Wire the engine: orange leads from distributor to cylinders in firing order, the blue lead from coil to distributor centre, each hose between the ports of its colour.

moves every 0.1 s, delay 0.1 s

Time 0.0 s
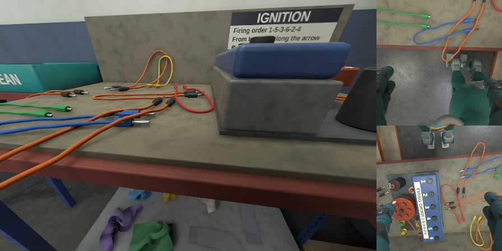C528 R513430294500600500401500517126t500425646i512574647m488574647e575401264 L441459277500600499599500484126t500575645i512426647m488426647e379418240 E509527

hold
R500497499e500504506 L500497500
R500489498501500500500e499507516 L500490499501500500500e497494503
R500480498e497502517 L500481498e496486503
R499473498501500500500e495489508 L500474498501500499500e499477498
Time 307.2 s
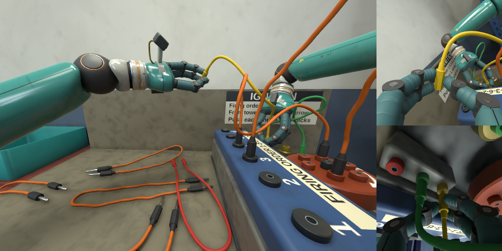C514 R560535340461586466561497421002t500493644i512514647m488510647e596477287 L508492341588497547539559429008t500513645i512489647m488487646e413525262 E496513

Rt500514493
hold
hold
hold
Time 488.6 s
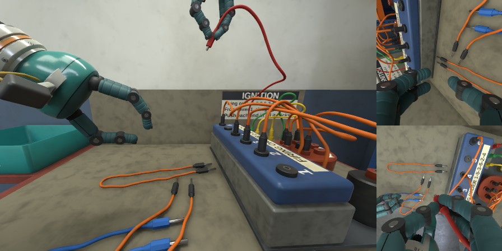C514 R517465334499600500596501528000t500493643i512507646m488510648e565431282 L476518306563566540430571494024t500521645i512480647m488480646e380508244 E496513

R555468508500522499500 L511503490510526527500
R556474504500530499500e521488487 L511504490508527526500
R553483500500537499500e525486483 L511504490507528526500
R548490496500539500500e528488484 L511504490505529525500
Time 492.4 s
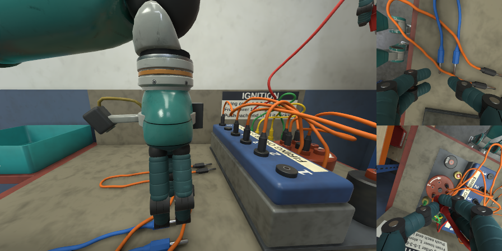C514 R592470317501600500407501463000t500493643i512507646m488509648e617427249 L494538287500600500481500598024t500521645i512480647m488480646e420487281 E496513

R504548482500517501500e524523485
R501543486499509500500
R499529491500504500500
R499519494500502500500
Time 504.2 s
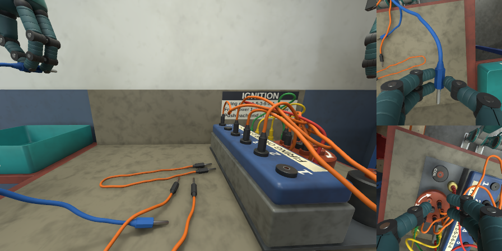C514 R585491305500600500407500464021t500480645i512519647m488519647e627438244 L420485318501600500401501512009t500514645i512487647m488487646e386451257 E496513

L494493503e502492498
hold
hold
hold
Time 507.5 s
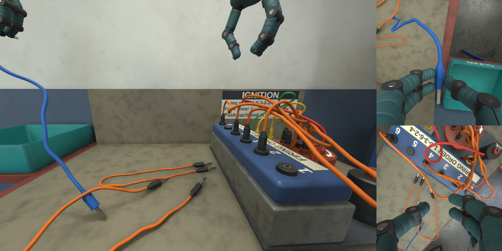C514 R533478325500600500565500424027t500477645i512522647m488522647e588429276 L392465329500600500401500487009t500514645i512487647m488487646e397438261 E496513

hold
hold
Li500512495
L500499501
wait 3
L502498499501497497500
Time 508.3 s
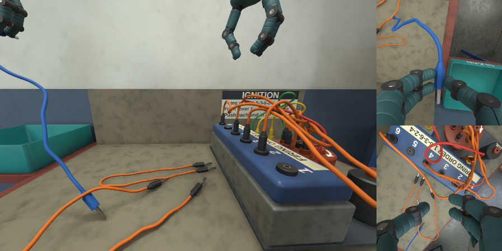C514 R533478325500600500565500424027t500477645i512522647m488522647e588429276 L392465329500600500401500487009t500514645i512487647m488487646e398438262 E496513

L504496498503493492500
L507494497506488487500
L510491497508484482500
L513489496508480476500
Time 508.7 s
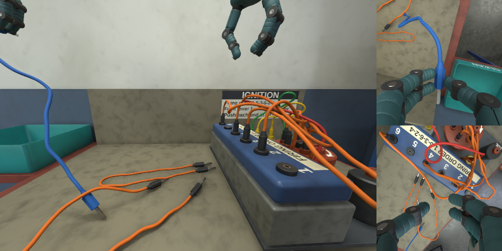C514 R533478325500600500565500424027t500477645i512522647m488522647e588429276 L394463329510599505403511477009t500514645i512487647m488487646e394438259 E496513

L516488496507478472500e472509472
L517488496505478470500e472511470
L518487496504479467500e472514469
L518490497501480466500e474518469
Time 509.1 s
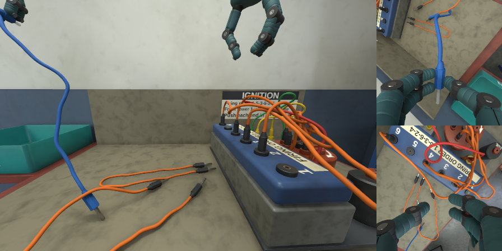C514 R533478325500600500565500424027t500477645i512522647m488522647e588429276 L402458328542587525426549453009t500514645i512487647m488487647e383442248 E496513

L518487496500482465500e477514470
L519489496498484464500
L519487496497487464500
L514493498496491471500
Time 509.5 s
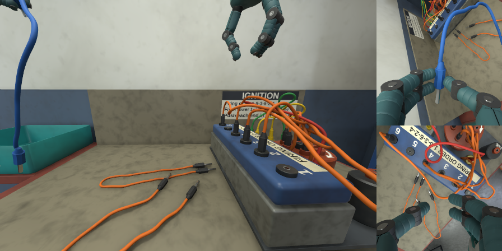C514 R533479325500600500565500424027t500477645i512522647m488522647e588429275 L410452327571557541474576440009t500514645i512488647m488487647e373449235 E496513

L510494499497494479500
L508495499498496484500
Re500500499 L508496499498497485500e494514494
L508495499498498484500e494523497
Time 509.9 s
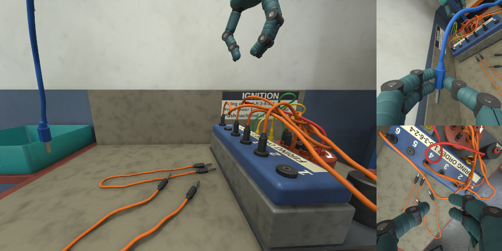C514 R533479325500600500565500424027t500477645i512522647m488522647e588429276 L415449326582532548508576436009t500514645i512488647m488487647e369453228 E496513

L508496499497498483500e493531499
L508491498498498482500e494531498
Re501504502 L508497498497498483500e495531500
L505493498498499486500e497524499
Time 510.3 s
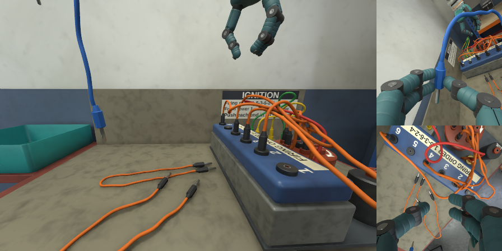C514 R533479325500600500565500424027t500477645i512522647m488522647e588428275 L419446326586511550530568433009t500514645i512488647m488487647e366467227 E496513

L504499500498500490500e499519502
Le500509501
hold
hold
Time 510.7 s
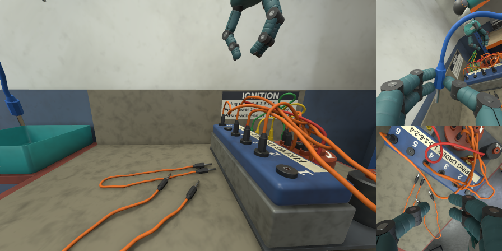C514 R533479325500600500565500424027t500477645i512522647m488522647e588429275 L421444325586501550538563433009t500514645i512488646m488487647e365472227 E496513

hold
hold
hold
hold
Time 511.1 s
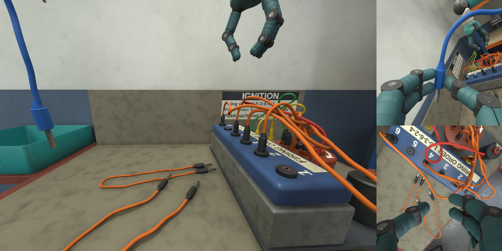C514 R533479325500600500565500424027t500477645i512522647m488522647e588429276 L421445326587501550538563432009t500514645i512488646m488487647e365472227 E496513

hold
hold
hold
hold
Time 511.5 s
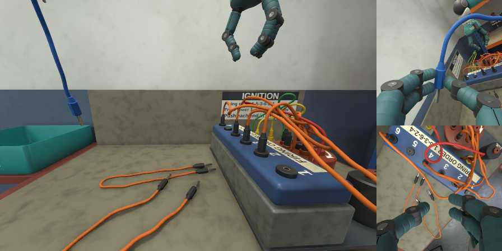C514 R533479325500600500565500424027t500477645i512522647m488522647e588429276 L421445326587501550538563433009t500514645i512488646m488487647e365472227 E496513

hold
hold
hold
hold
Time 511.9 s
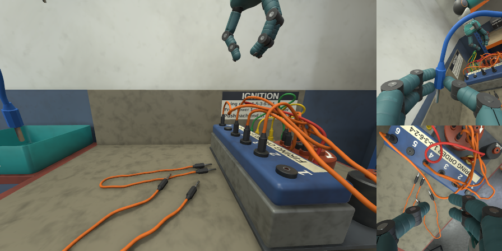C514 R533479325500600500565500424027t500477645i512522647m488522647e588429276 L421445326587501550538563433009t500514645i512488646m488487647e365472227 E496513

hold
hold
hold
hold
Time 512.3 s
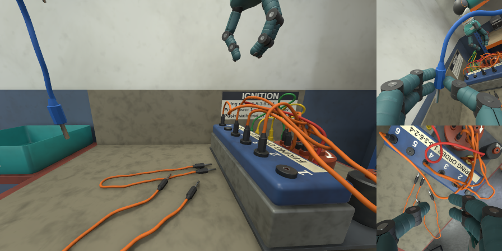C514 R533479325500600500565500424027t500477645i512522647m488522647e588429276 L421445326587501550538563433009t500514645i512488646m488487647e365472227 E496513

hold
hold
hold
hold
